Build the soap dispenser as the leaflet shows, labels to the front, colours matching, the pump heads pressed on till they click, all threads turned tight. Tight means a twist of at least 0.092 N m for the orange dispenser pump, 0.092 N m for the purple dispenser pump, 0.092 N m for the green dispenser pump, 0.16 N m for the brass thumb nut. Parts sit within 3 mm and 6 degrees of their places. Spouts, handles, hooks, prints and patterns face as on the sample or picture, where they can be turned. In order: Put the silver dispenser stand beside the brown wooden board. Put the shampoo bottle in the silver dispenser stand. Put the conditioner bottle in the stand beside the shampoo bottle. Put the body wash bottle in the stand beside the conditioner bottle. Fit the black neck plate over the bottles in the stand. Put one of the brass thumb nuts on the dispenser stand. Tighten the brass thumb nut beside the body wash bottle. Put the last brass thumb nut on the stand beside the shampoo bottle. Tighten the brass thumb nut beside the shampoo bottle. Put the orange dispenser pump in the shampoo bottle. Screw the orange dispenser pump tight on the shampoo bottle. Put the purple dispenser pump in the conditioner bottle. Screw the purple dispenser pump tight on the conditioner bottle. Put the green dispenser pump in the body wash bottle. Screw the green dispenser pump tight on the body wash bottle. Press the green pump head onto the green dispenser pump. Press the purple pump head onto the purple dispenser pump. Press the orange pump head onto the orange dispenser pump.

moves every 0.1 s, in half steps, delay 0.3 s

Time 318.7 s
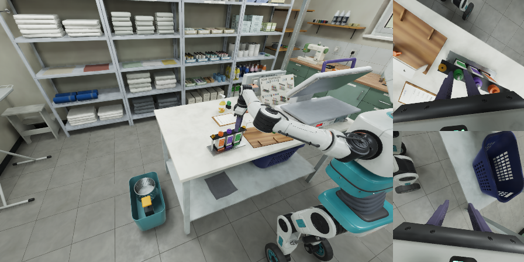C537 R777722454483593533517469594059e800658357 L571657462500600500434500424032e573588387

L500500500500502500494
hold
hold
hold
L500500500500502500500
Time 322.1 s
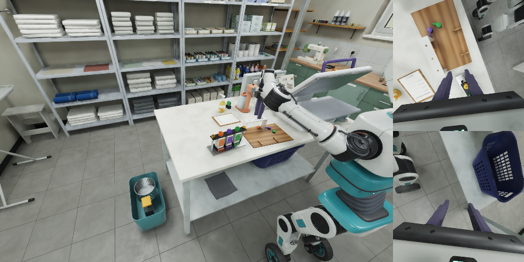C537 R777722454483593533517469594059e800658357 L609641480501600492525492404039e592575414

L580560538496420509500e561522553
L577566536493420508500e565532551
L576568534493420508500e571536550
L576570534494422510500
L565566526497430511500
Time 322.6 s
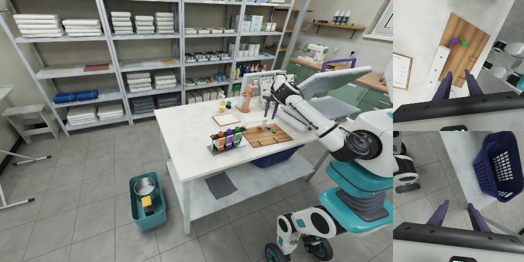C537 R777722454483593533517469594059e800658357 L635655491502599486590492457039e611580430

L549560519496442509500
L531548510498462505500
L515534503499480503500
L504516500501492502500
hold
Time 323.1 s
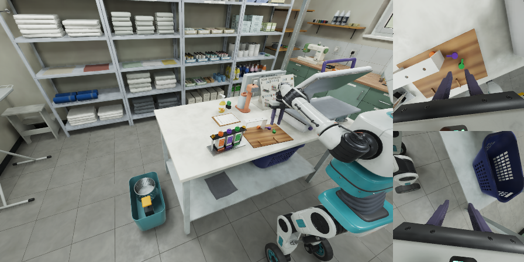C537 R777722454483593533517469594059e800658357 L650671498503598482599499513039e627591439

L499500503500500500500
hold
hold
L501508497
L500516496
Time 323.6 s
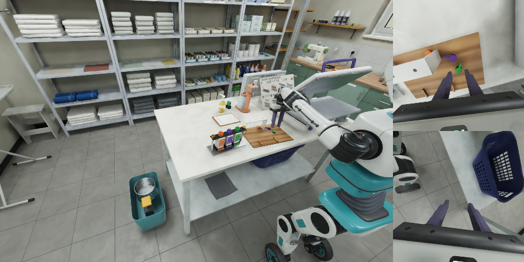C537 R777722454483593533517469594059e800658357 L651675498503598482598500519039e628593439

L500526496
L502532495
L502532495
L502528495
L500524496
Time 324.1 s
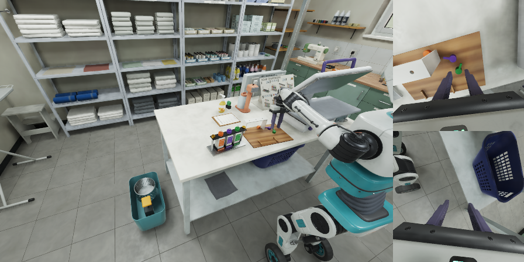C537 R777722454483593533517469594059e800658357 L652679497503598482598500519039e628595439

L501518497
hold
L500502500
L500500500500500500461
hold
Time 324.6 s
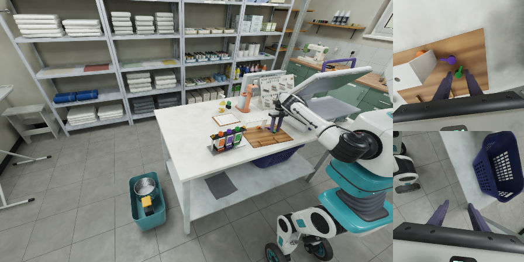C537 R777722454483593533517469594059e800658357 L652686496503598482598500519039e627598440

L500500500
hold
hold
hold
L497488499502502499500
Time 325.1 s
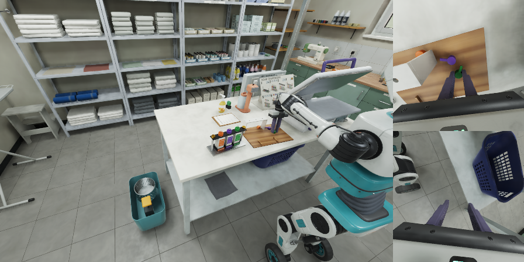C537 R777722454483593533517469594059e800658357 L652686496503598482598500519023e627598440

L495472498502506499500
L477458492502518499500
L459452484504534498500
L434448475507554496500
L413448466509570495500
L402450462507578496500e415452441
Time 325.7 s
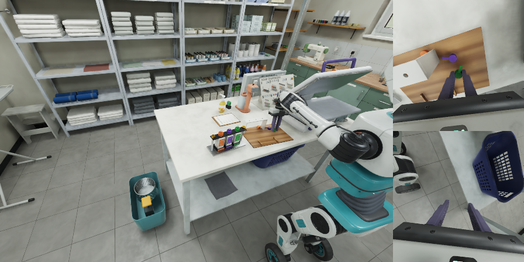C537 R777722454483593533517470594059e800658357 L648679495502599484600499508023e620591437

L397452461505582497500
L397452461504584500500
L398450460504584500500
L399450462504586503500
L399450462505586504500
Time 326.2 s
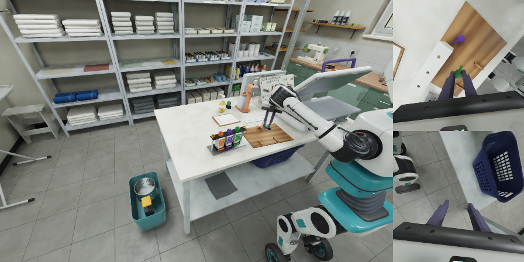C537 R777722454483593533517470594059e800658357 L623665485497600492581498441023e597579420

L397450463503584505500
L397450461499584507500e459494425
L398450460500584509500e465496428
L401452461500584512500e468504429
L413464466500576512500e474508437
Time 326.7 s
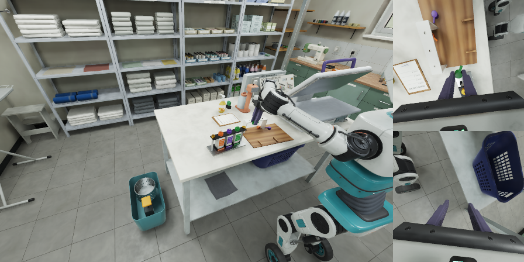C537 R777722454483593533517469594059e800658357 L594651474492600502512503401023e581577398

L427476471500566512500
L453492480499548510500
L475502488498528505500
L491506496499512503500
hold
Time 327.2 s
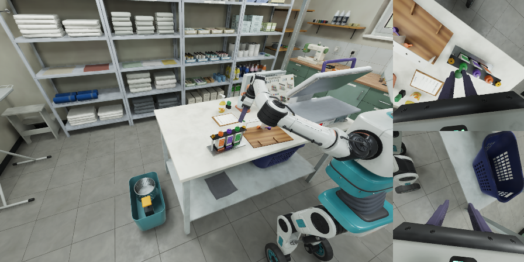C537 R777722454483593533517469594059e800658357 L570641464486598511442501418023e574580382

hold
hold
L504506498498502501500
L506514494
L508518493498502501500
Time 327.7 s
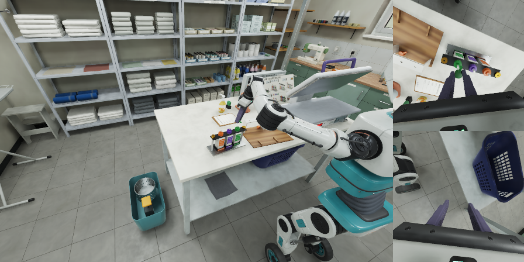C537 R777722454483593533517469594059e800658357 L569641464486598512438500422023e573580381

L507520496500504500500
L504518498500502500500
L502512499
L502506499
hold
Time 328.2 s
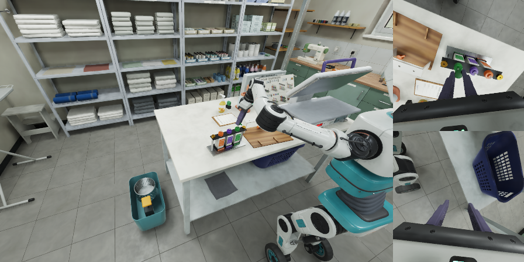C537 R777722454483593533517469594059e800658357 L570646463485598511436499423023e573582380

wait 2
L500502500
L500506500
L500510500
L500512500
L500512500
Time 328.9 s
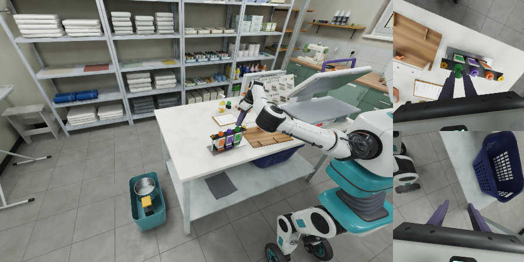C537 R777722454483593533517469594059e800658357 L571647463485598511436499423023e573582380

L500516500
L499518498
L499520498
L499524498
L499528498
